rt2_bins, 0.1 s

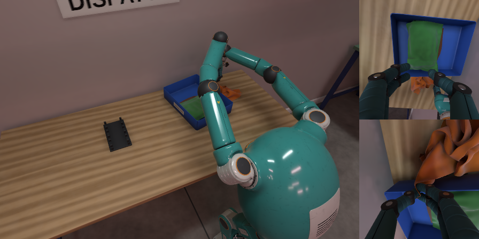R 734 -170 115, 26 10 -96, -96 9 -25, 0, tips 0 -6 146, 12 3 147, -12 4 148. L 586 -42 260, 11 0 -99, 99 6 11, 36, tips 0 27 146, 12 -26 147, -12 -26 147. Base. Camera -184 634 977, 59 -36 -72, -52 -86 1

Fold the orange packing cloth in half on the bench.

0 128 129 130 128 127 128 255 128 128 128 128 128 128 128 128 128 128 128 128 128 128 128 182 128 128 128 128 128 128 128 128 128 128 128 128
